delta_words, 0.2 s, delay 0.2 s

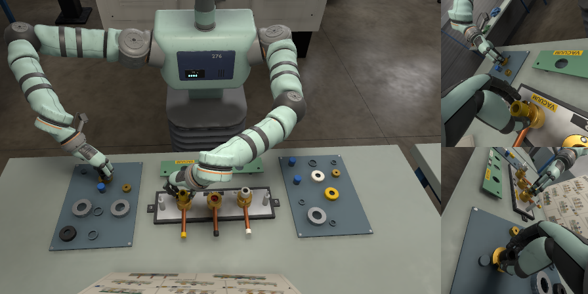R -328 731 529, 0 100 0, 86 0 -51, 18, tips 13 23 104, 20 53 105, 5 54 105. L -85 700 443, 1 100 0, 95 -1 -30, 31, tips 12 -18 104, 20 -60 105, 5 -61 105. Base. Camera 771, 2 75 66, 100 -2 0

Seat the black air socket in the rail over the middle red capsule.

R up 10 tipaway 0 close 15t501513497i499493498m500494498 L up 9 ccw 1 open 4t501502500i500497500m501498500 B500500500
